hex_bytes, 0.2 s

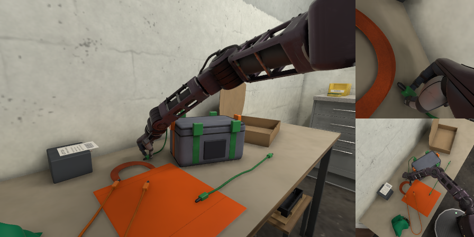R -115 301 650, 16 96 23, -82 0 57, 3, tips 12 27 104, 14 49 105, 6 37 53, -8 34 48, -18 34 43. Base. Camera 314, 0 22 97, 100 -1 0

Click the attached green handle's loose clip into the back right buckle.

8158207F185F9539C8FF380080080080080080080080080080180B7F47FC80C802800800800
